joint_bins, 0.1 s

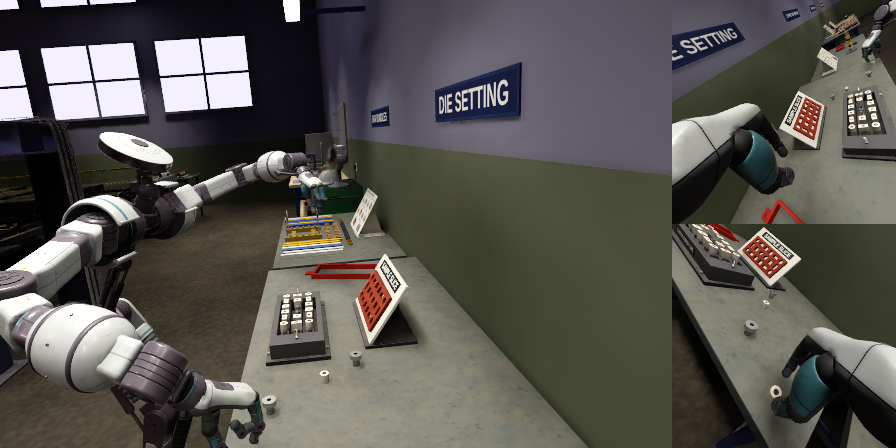R joints 102 77 -83 64 127 -60 -68, 711 -700 907, 4 3 -100, 74 67 5, 23, tips 21 28 153, 22 88 155, 8 54 93. L joints 150 74 -109 113 105 -49 -3, 684 297 1185, 15 -14 -98, -74 64 -20, 9, tips 21 -37 153, 24 -79 154, 9 -54 92. Torso joints 431. Base. Camera 1060 -1370 1497, -17 96 -22, 98 16 -8

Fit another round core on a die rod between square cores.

128 128 128 128 128 128 128 43 128 130 128 128 127 128 128 128 128 128 128 128 128 128 128 128 20 128 128 128 128 128 128 128 128 128 128 128 128 128
